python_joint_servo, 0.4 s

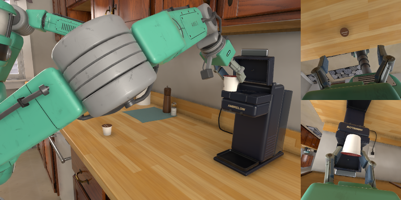R joints 139 45 59 78 -84 -59 33, 682 -404 327, 77 -1 -64, 1 100 0, 46. L joints 158 0 33 87 -12 -75 34, 461 84 232, 0 0 -100, 0 -100 0, 116. Torso joints 238. Base. Camera 107 -783 398, 56 79 -23, 82 -57 2
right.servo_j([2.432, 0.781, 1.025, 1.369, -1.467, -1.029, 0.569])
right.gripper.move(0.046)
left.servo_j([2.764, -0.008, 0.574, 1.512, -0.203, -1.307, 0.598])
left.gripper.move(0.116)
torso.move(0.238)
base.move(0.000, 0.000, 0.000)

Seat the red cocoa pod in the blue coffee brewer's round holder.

right.servo_j([2.281, 0.600, 1.050, 1.014, -1.354, -0.984, 0.391])
right.gripper.move(0.044)
left.servo_j([2.764, -0.009, 0.575, 1.511, -0.202, -1.307, 0.598])
